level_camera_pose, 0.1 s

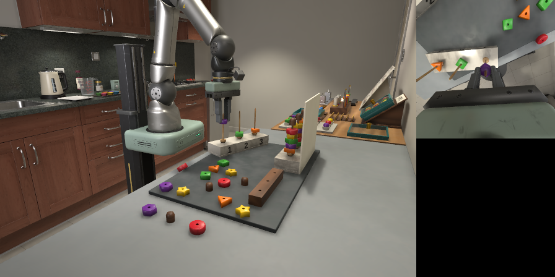R 47 183 862, 0 100 0, -82 0 -58, 23. Base. Camera 314, 0 28 96, 100 2 0
R512546465500600500418500442023 B500500500

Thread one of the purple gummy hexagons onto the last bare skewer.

R512555465500600500419500441021
